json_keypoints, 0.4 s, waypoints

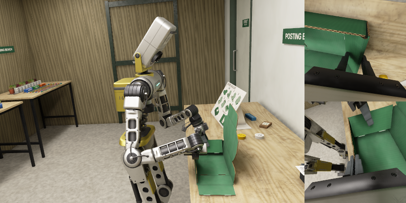R 312 -138 866, -9 71 -70, 99 12 -1, 3. L 372 20 864, 40 -6 -91, 0 100 -6, 36. Base. Camera 420 -1306 1476, -25 93 -25, 97 24 -8
{"right": {"points": [323.3, -222.5, 950.1, 300.6, -139.1, 866.1, 323.2, -136.4, 865.8]}, "left": {"points": [323.3, 26.6, 973.1, 371.8, 47.9, 861.8, 371.9, -8.2, 865.3]}, "base": [0.0, 0.0, 0.000]}

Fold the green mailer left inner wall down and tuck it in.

{"right": {"points": [324.5, -222.2, 949.3, 302.5, -138.8, 865.2, 322.4, -136.3, 864.8]}, "left": {"points": [325.8, 17.6, 951.6, 365.6, 51.0, 839.8, 372.5, -5.1, 839.7]}, "base": [0.1, 0.0, 0.000]}
